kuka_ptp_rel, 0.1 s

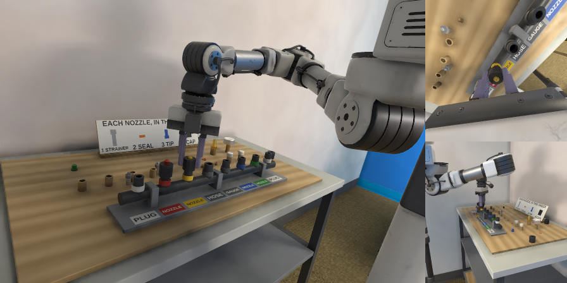R joints 34 104 -84 135 -76 84 -39, 514 192 106, 0 0 -100, -65 -76 0, 28. Torso joints 587. Base. Camera 76 496 312, 74 -61 -28, -60 -79 14

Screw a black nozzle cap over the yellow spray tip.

PTP_REL {A1 0.12, A2 1.37, A3 -0.66, A4 0.03, A5 0.55, A6 -1.42, A7 12.41}
GRIP(21.0)
